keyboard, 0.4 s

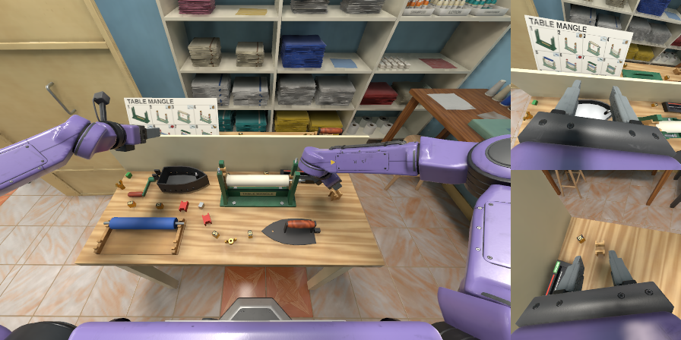R 288 561 413, 57 79 24, 38 1 -93, 47. L -348 381 477, 10 57 82, 99 0 -12, 54. Base. Head 0 50. Camera 705, 0 77 64, 100 0 0

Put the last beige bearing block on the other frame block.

R> d23 f42 w7 k1 e6 j3
